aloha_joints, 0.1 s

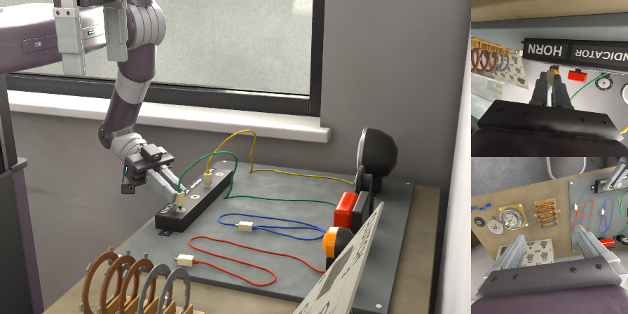R joints 9 7 15 122 0 35 -9, 356 -236 394, 0 0 -100, 0 100 0, 94. L joints -27 81 76 56 0 -101 0, 313 64 65, 84 -41 -37, 44 90 1, 14. Torso joints 937. Base. Camera 801 -902 531, -33 88 -34, 94 34 -1
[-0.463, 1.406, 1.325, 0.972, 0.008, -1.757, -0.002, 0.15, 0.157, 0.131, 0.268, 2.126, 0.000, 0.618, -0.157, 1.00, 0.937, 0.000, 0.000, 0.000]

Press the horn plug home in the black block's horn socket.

[-0.464, 1.443, 1.307, 0.944, 0.009, -1.745, -0.002, 0.00, 0.157, 0.131, 0.268, 2.125, 0.000, 0.618, -0.157, 1.00, 0.937, 0.000, 0.000, 0.000]
